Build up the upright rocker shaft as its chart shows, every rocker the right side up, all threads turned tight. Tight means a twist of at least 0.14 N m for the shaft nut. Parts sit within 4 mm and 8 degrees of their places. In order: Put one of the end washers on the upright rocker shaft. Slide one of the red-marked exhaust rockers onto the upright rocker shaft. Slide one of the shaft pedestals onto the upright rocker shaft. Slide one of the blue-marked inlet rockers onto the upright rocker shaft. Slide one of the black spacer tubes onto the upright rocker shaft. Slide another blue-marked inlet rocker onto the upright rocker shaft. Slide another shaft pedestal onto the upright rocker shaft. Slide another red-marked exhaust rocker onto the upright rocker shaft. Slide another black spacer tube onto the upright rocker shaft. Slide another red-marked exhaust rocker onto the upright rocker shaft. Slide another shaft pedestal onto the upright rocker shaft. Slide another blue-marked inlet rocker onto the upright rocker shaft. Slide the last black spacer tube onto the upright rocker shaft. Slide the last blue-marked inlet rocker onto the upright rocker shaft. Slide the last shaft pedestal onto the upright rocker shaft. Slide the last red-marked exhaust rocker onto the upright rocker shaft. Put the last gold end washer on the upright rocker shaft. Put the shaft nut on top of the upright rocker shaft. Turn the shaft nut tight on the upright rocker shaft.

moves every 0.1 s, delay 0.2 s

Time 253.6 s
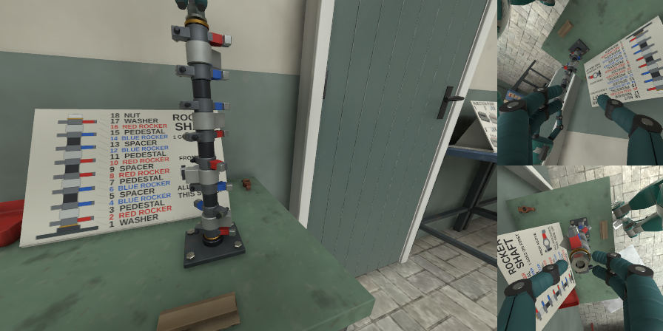C517 R481469317500600500535500406033t500474646i512524647m488525647e547438339 L428460284545579542417520553048t500533646i512468646m488468646e382454200 E454517

R500500500500457500500e500500500
R500500500500465500500e504495498
R500500500500474500500
R500500500500486500500
hold
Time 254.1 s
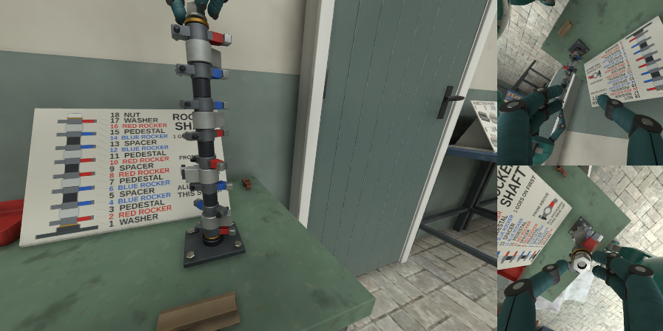C517 R481469317501600500591499459033t500474646i512524647m488525647e546438339 L428460284545579542417520553048t500533646i512468646m488468646e382454200 E454517

hold
hold
R500500500500507500500t500505500i500495500m500495500
R500500500500512500500
R500500500500509500500t500505500i500495500m500495500
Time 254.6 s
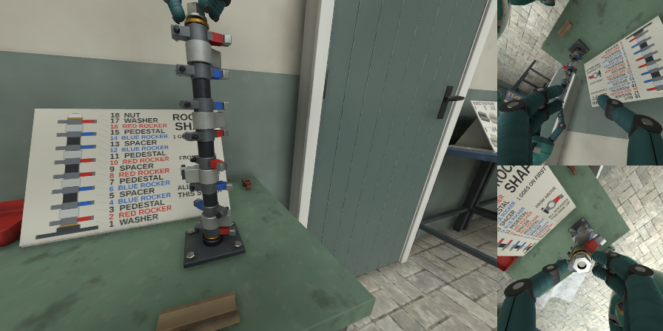C517 R481469317501600499593499462031t500475646i512524647m488524647e546438339 L428460284545579542417520553048t500533646i512468646m488468646e382454200 E454517

Rt500505500i500495500m500494500
Rt500505500i500495500m500494500
Rt500505500i500494500m500494500
Rt500501500i500499500m500499500
R500500500500502500500t500509496i500492497m500492497
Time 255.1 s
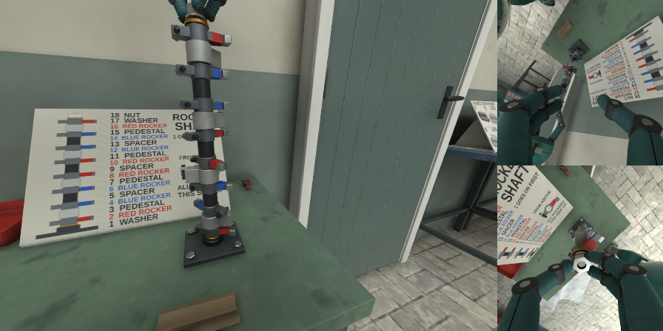C517 R481469317501600499589499455017t500482646i512517647m488517647e546438339 L428460284545579542417520553048t500533646i512468646m488468646e382454200 E454517

R500500500500510500500t500519491i500485493m500485493
R500500500500519500500t500525487i500480491m500480491
R500500500500529501500e504494497
R500499500500538501500m500481492
R499499500500545501500
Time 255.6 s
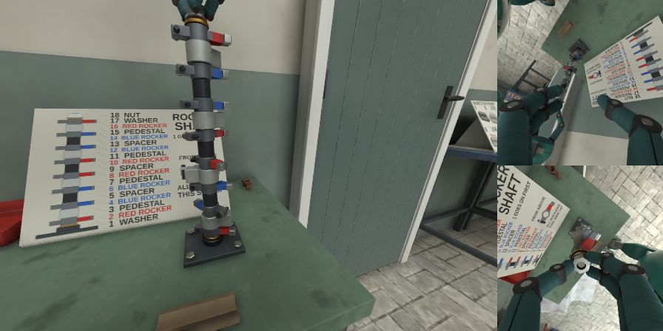C517 R481469317500600499574499432014t500484645i512516647m488515646e547437339 L428460284545579542417520553048t500533646i512468646m488468646e382454200 E454517

R499500499500549500500
R499500499500551500500e504493497
R499499499500551501500
R499499499500551501500
R499499499500551501500e503493496
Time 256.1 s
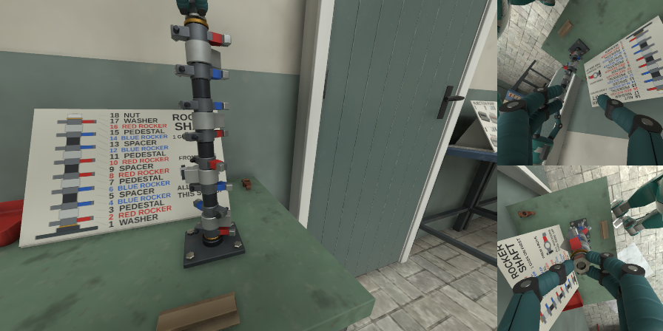C517 R481469318500600499491499400014t500484645i512516647m488515646e549435337 L428460284545579542417520553048t500533646i512468646m488468646e382454199 E454517

R498499498500551501500
R498499498501551501500
R498499499500550500500
R497499499500551500500e501492496
R497499499500551501500
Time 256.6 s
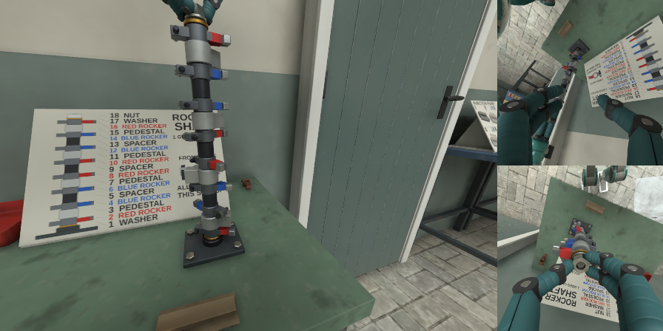C517 R481469317500600500413500451014t500484645i512515646m488514646e550432336 L428460284545579542417520553048t500533646i512468646m488468646e382454200 E454517

R497499499500551501500
R497499499500551501500
R497499499500551500500e501493496
R497499500500551500500
R497499500500551501500
